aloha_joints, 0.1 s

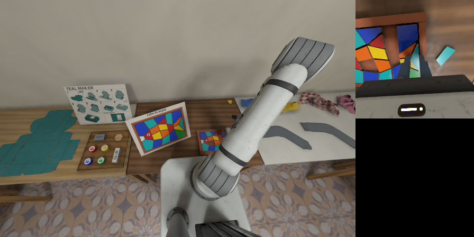R joints 43 42 134 5 3 -48, 321 -244 51, 1 0 -100, 0 -100 0, 20. Torso joints 601. Base. Camera -5 145 820, 56 -4 -83, -8 -100 0
[0.756, 0.737, 2.345, 0.080, 0.056, -0.834, 0.18, 0.601, 0.000, 0.000, 0.000]

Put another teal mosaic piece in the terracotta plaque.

[0.752, 0.756, 2.335, -0.009, 0.054, -0.750, 0.15, 0.601, 0.000, 0.000, 0.000]
